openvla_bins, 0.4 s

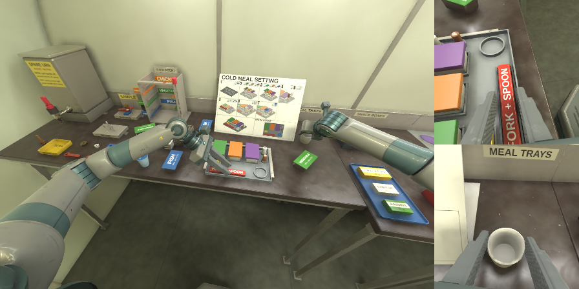R 454 -54 802, 22 7 97, 95 22 -23, 57. L 42 98 656, 70 60 38, -16 65 -74, 32. Base. Camera 543, 0 -75 -67

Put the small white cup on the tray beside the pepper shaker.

105 104 83 128 115 116 110 103 94 103 128 110 115 143 128 128 128
